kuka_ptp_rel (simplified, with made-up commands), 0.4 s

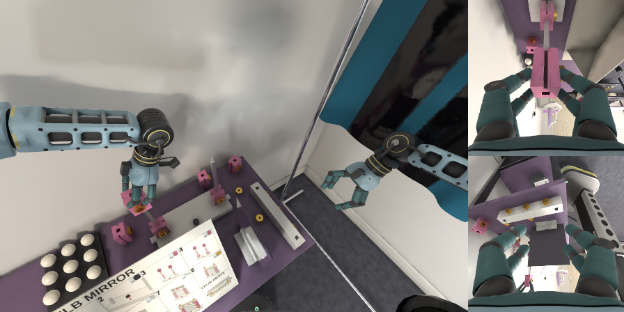R joints 47 74 -68 90 -70 73 -9, 403 -330 979, -14 49 -86, -97 -26 1, 57, tips 18 -37 131, 19 37 131, -19 36 131, -19 -36 131. L joints 101 39 -120 107 -86 96 -86, 388 250 1057, -25 45 -86, -87 -49 0, 33, tips 19 24 130, 19 -25 131, -19 -25 131, -19 25 131. Torso joints 854. Base. Head -2 52. Camera 129 -5 1547, 61 -2 -79, -4 -100 0

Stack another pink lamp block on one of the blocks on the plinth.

R: PTP_REL {A1 -0.02, A2 0.06, A3 0.00, A4 0.10, A5 0.00, A6 -0.04, A7 0.02}
R: GRIP(57.2)
L: PTP_REL {A1 -9.18, A2 -4.05, A3 -2.81, A4 -7.14, A5 -5.80, A6 -7.23, A7 0.28}
L: GRIP(18.5)
